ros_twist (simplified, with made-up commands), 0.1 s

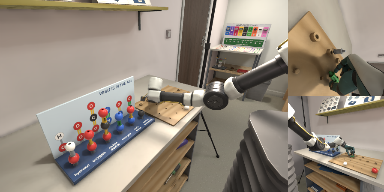R 540 -487 27, -39 -42 -82, 74 -68 0, 15, tips 15 26 124, 15 68 125, 6 43 75, -10 40 66, -22 39 60. Base. Camera 338 391 520, 29 -84 -46, -95 -32 -2

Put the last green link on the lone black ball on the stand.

twist: {linear: {x: 0.000, y: 0.000, z: 0.000}, angular: {x: 0.00, y: 0.00, z: 0.00}}
gripper: {position: 0.007}
thumb: {thumb_x: 0.000, thumb_y: 0.000, thumb_z: 0.000}
index: {index_x: 0.000, index_y: 0.000, index_z: 0.000}
middle: {middle_x: 0.000, middle_y: 0.000, middle_z: 0.000}
ring: {ring_x: 0.000, ring_y: 0.000, ring_z: 0.000}
little: {little_x: 0.000, little_y: 0.000, little_z: 0.000}
cmd_vel: {linear: {x: 0.000, y: 0.000}, angular: {z: 0.00}}
